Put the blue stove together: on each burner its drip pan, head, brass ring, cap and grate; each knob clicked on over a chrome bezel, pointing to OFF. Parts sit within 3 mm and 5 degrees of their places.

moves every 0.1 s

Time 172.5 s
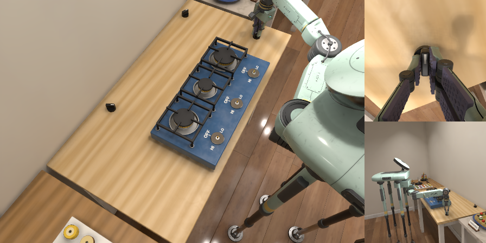C560 R594737515500600500448500585011e634690435

R500493499
R498487493500503500500
R496481482500507500500
R493478469500513500500
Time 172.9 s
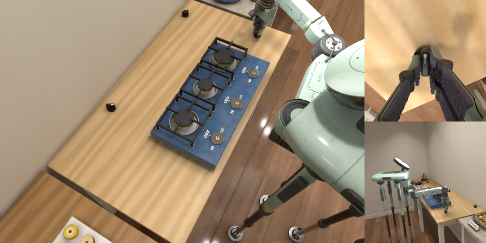C560 R593731510500600500455500589011e636687434

R490479456500518500500
R488480448499521500500
R488480446499523501500
R488480446499523501500
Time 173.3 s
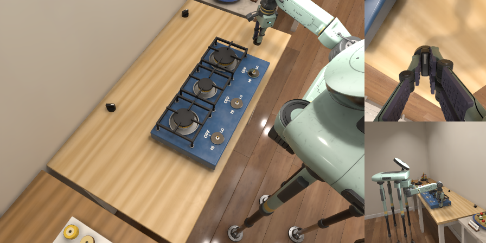C560 R588722487500600502486498599011e647680424

R488481445499523501500
R487483445498523501500
R486484443498524501500
R487487445499524500500
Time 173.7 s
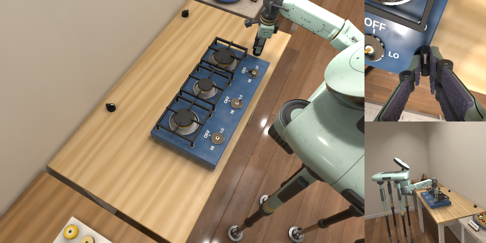C560 R582715463500600501520499598011e655673414

R487490446499523500500
R489494453498520501500e508499489
R491499462498516501500e507506495
R494504475499511501500
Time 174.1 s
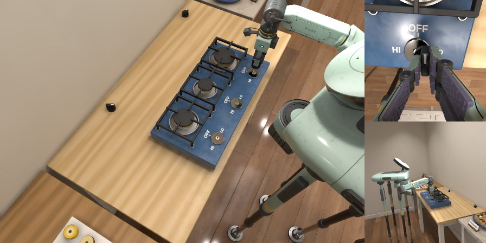C560 R578713444500600501546499589011e658670407

R497505487499506500500
R498504494
R499502499
hold
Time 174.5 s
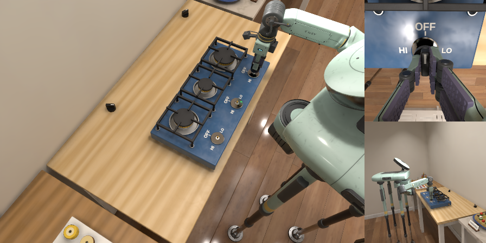C560 R577715442500600500549500587011e659670406

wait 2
R500501500
R500503500
R500505500
R499505500
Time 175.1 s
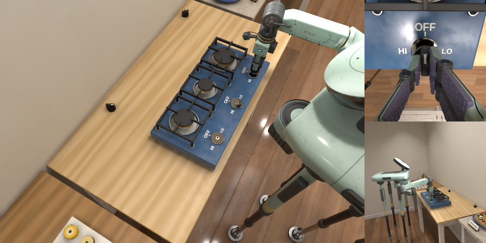C560 R577716442500600500549500587011e659670406

R500505500
R500506500
R500505500
hold
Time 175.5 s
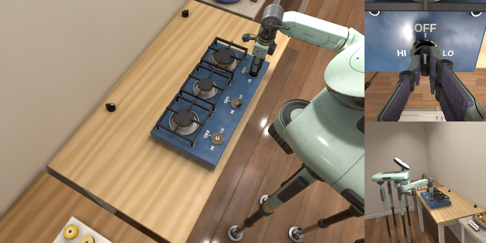C560 R577718442500600500549500587011e659671407

hold
hold
R500503500
R500507500
R500508500
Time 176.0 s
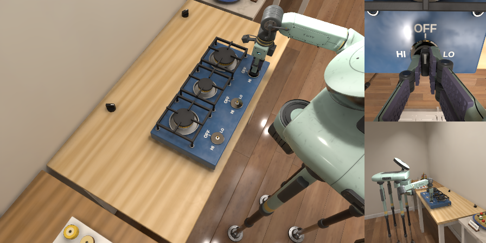C560 R577719442500600500549500587011e659672407

R500508500
R500510500500500500500
R500512500
R500512501
R500513501
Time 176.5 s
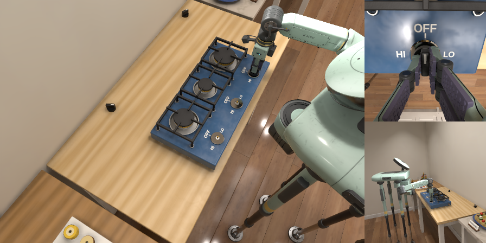C560 R577719442500600500549500587011e659672407

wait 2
R499509500
R499506500
R500503500
R500501501
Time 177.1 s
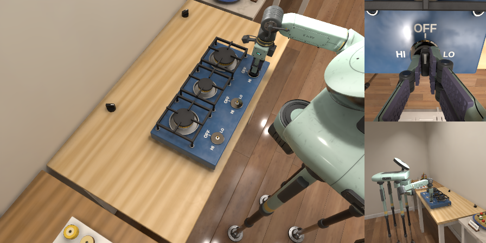C560 R577719442500600500549500587011e659672407

R500500501
R499499500
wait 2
R500499501500500500519
hold
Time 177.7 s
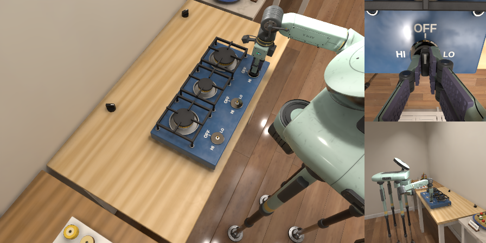C560 R577719442500600500549500587013e659672407

hold
hold
hold
hold
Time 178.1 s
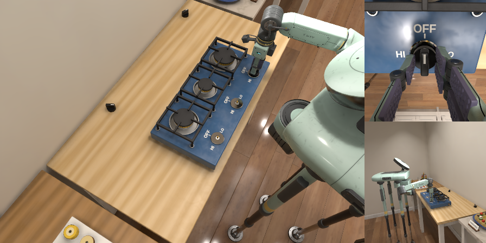C560 R577719442500600500549500587030e659671407

R500493499
R500481499
R500473500
R500470500
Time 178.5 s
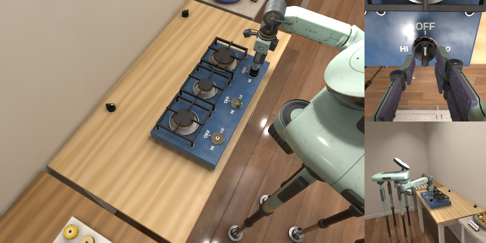C560 R577710442500600500549500587030e658669406

R500477500e496498504
R500490500e498505506
Re500503502
hold
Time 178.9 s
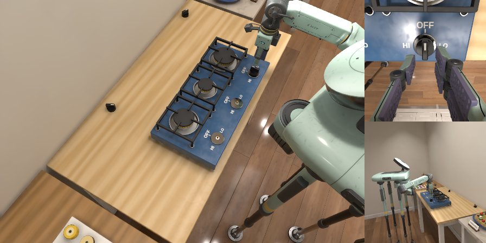C560 R577706442500600500549500587030e657668407

hold
Re501505503
Re500512509
Re500513509
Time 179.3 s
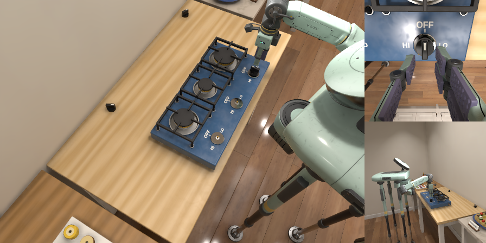C560 R577706442500600500549500587030e657671409

hold
hold
hold
hold
B503496500
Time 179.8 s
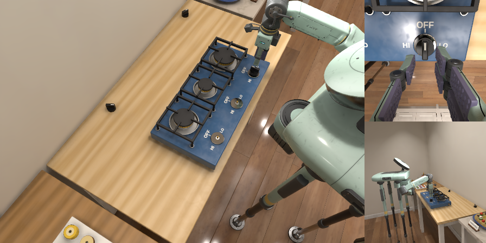C560 R577706442500600500549500587030e657672410

B507491500
B511485500
B515479500
B518474501
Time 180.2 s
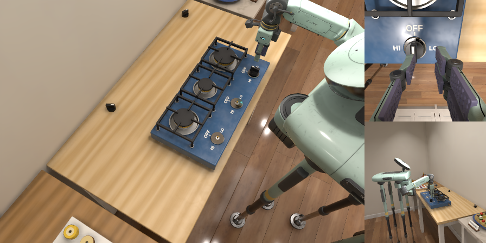C560 R579706449500600500549500587030e659672417

B521470501
B523467501
B525464501
B527461501
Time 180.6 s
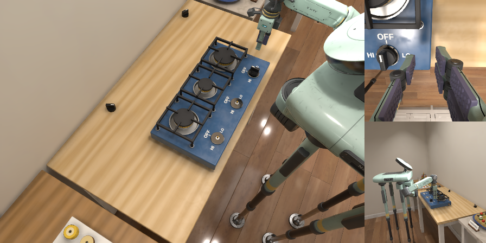C560 R583706466500600500549500587030e663672435

B528460500
B529459500
B529459501
B528459501
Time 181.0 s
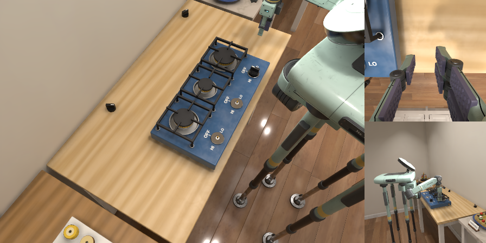C560 R588706488500600500549500587030e668672456

B526462501
B525465501
B523468500
B520472500
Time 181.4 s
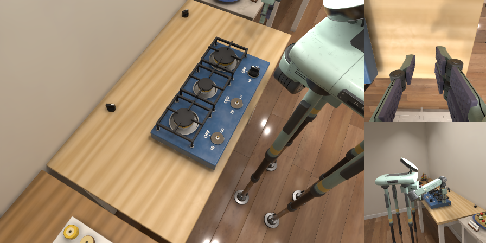C560 R593706507500600500548500588030e673672475

B517476501
B513481501
B510486500
B506492500
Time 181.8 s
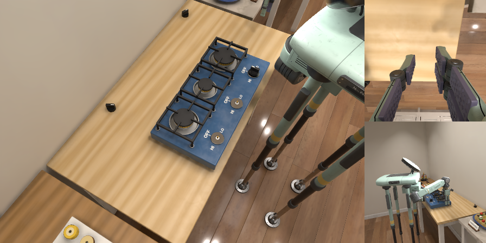C560 R595706517500600500548500588030e675672486

hold
hold
hold
hold
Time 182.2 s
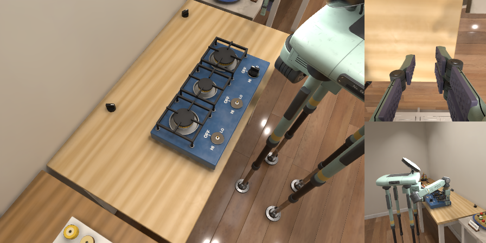C560 R595706518500600500548500588030e675672486

hold
hold
R498496501
R495493502500498500500
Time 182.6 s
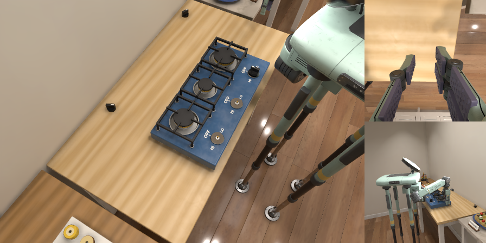C560 R595705518500600500548500588030e675672487

R483496507500493500500
R469501513501488500500
R456508519501484500500
R447513522501481500500
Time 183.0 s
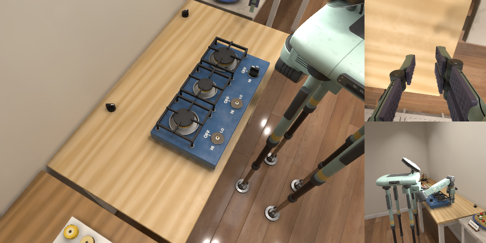C560 R579706525500600501530499596030e665671497

R444515523501480500500
R443515524502479501500
R444515523502479501500
R443515524502478501500
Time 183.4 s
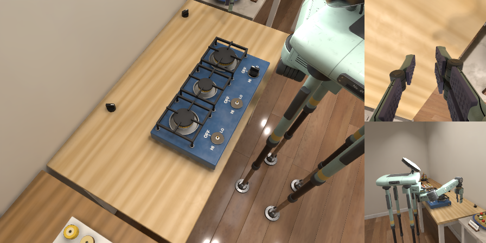C560 R555713535500600502498498600030e643674511

R442516524502478501500
R442516524502479501500
R443515524502479502500
R444515524502479502500
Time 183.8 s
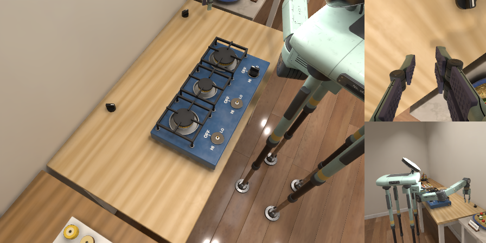C560 R529719545498600502466497594030e618678519

R446515523502480501500
R447515522502480501500
R455514519501483502500
R468512514501488502500
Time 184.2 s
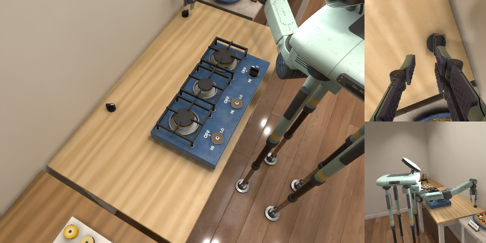C560 R508726554496600502442496582030e594683519

R481509509502493501500
R491507505501496501500
R497504502
hold
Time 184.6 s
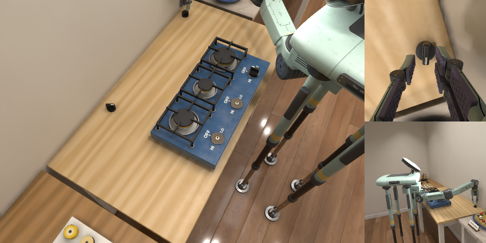C560 R505728556495600503438495578030e589685518

hold
hold
R500510501500502500500
R500520502500503500500
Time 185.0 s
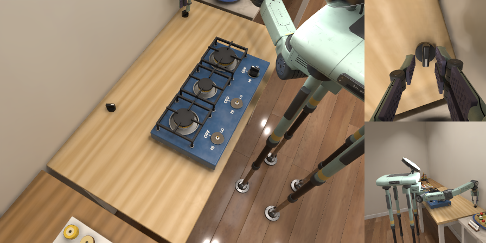C560 R505731556495600503440495580030e589686518

R500521502500503500500
R500516501500503500500
R500509500
hold
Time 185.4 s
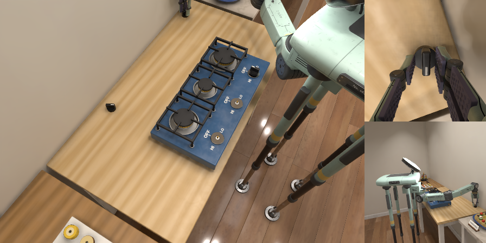C560 R504737556495600503442495581030e590689519

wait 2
R500500501500501501470
hold
R500500500500500500500
hold
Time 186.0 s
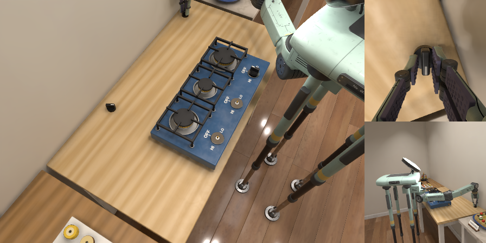C560 R504737556494600503443494582016e590689519

hold
hold
hold
hold
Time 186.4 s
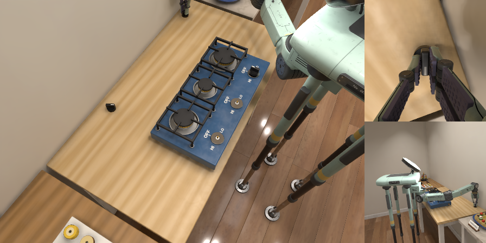C560 R504737556495600503443494582011e590689519

R500498500
R501493499
R503485491500497500500
R507479479500492500500
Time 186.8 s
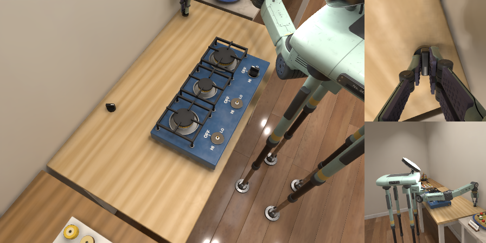C560 R505734555494600503441494581011e591687519

R512476465500486499500
R515477453499482499500
R517478446499480499500
R519477443499479499500
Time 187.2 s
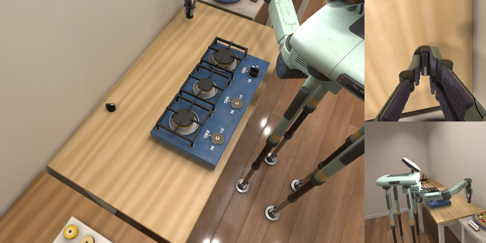C560 R511723536494600503423494563011e602682520

R519477443498479499500
R519477443498478499500
R518477443498478498500
R518476442499478498500
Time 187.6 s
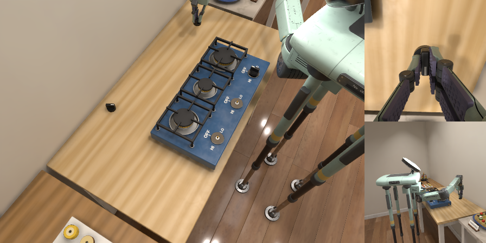C560 R519713511495600500407495536011e609677519

R518477442499478499500
R519479444499479499500
R519482442499478498500
R519488440499477498500
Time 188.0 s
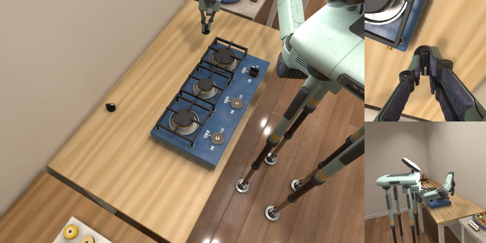C560 R528704486496600499400496504011e609673517

R519494439499477499500
R520498440499477499500
R520500438499477498500
R520500437499477498500
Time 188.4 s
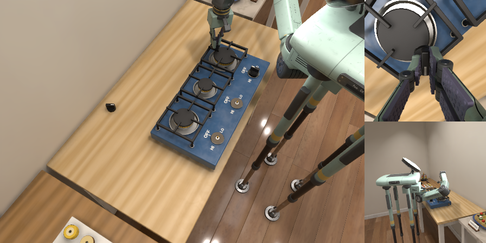C560 R536703460498600499405498470011e602671516

R519500439499477499500
R520500440499477499500
R520500437499476499500
R518501438499477499500
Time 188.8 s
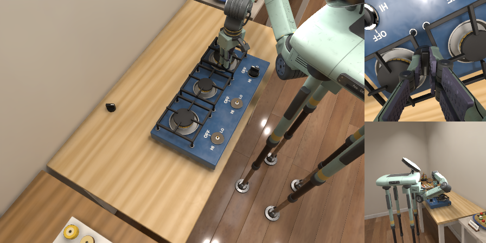C560 R545703433500600499421499439011e586665510

R517505441499478498500e448491474
R516512444499479499500e442500471
R514519454499483499500e447507472
R513523465499487499500e454514476
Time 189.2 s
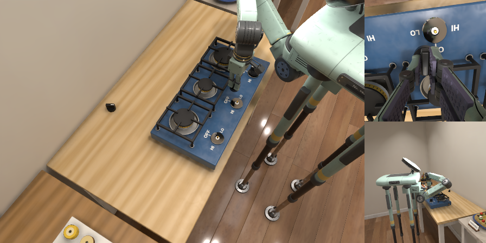C560 R552708410502600500443501418011e563663498

R510520477499491500500e469513483
R506514487499495500500e485506491
R502507494499498500500
R501503498
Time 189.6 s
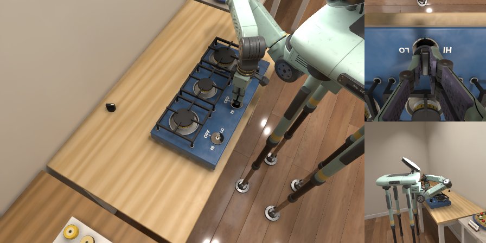C560 R555714403502600499450500413011e555666493

hold
hold
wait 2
R500501500
R500503500
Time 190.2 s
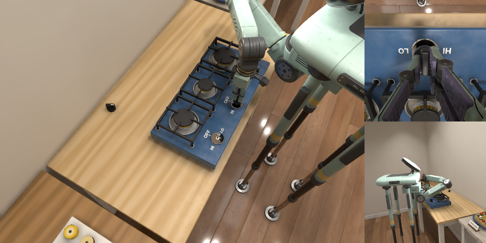C560 R555715403502600499450500413011e555667493

R500505500500499500500
R500505500
R500505500
R500505500
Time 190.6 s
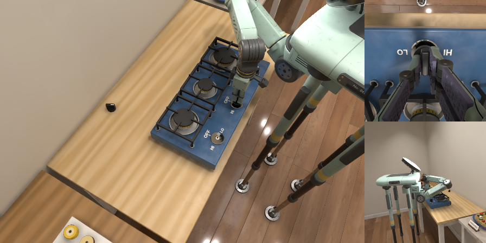C560 R555717403502600499451500413011e554667493

R500504500
hold
hold
hold
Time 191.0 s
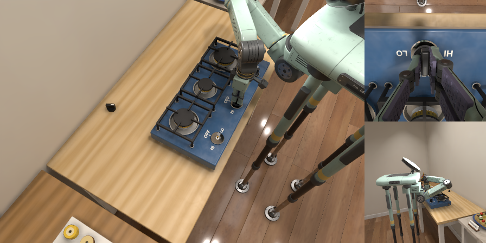C560 R555718403502600499451500413011e554668493

R500504501
R500507500
R500507500
R500509500
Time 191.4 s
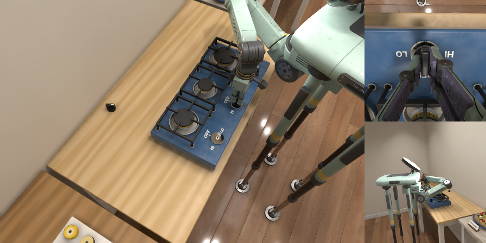C560 R555719403501600499451499413011e554668494

R500511500
R500512500
R500513500
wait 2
R500510500
R500507500
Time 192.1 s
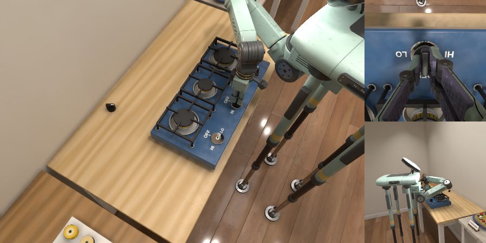C560 R555719403502600498451499413011e554669494

R500504500
R500501500
R500500500
R500499500
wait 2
R500499500501500500519
hold
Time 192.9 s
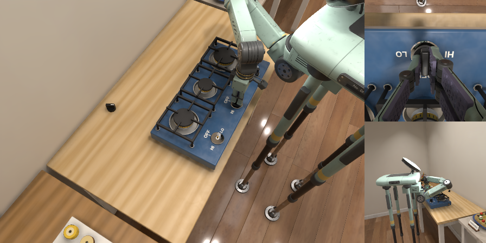C560 R555719403502600499451500413011e554668494

hold
hold
hold
hold
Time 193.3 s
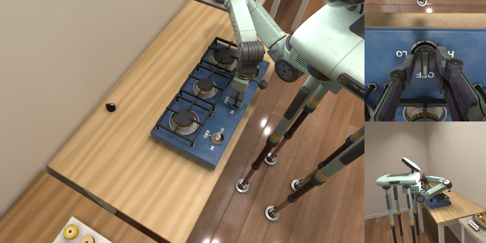C560 R555719403502600499451500413030e554668493

R500495500
R500487500
R500482500
R500481500
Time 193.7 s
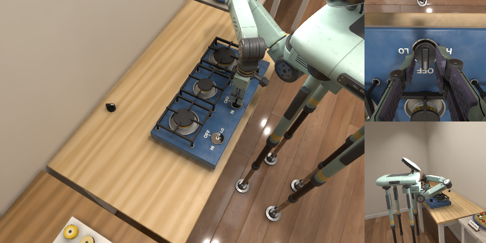C560 R555714403502600499451500413030e555666493

R500485500
R500493500
hold
hold
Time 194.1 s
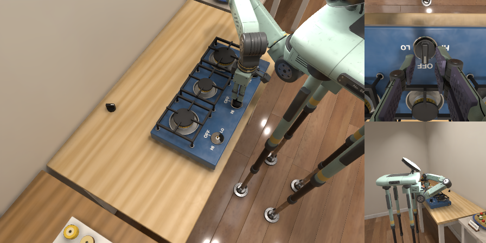C560 R555710403502600499451500413030e555665492

B500501500
B498504500
B496509500
B494516500
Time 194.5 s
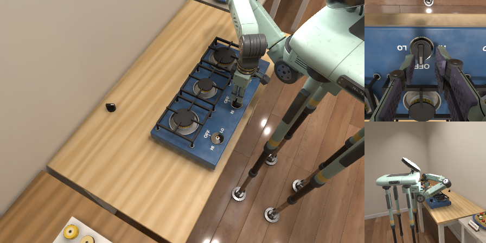C560 R554710401502600499451500413030e554665491

B492523500
B490529500
B488533500
B486536500
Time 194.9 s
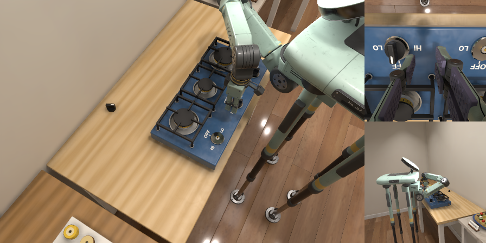C560 R547710389502600499451500413030e548665480

B485538500
B485539500
B486540500
B486539500
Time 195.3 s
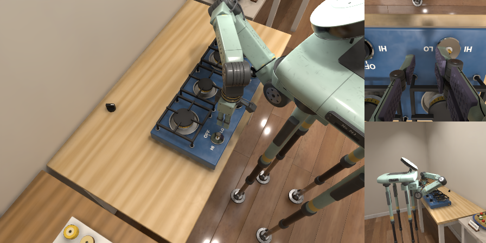C560 R538710372502600499451500413030e539665463

B487536500
B488532500
B489528500
B491523500
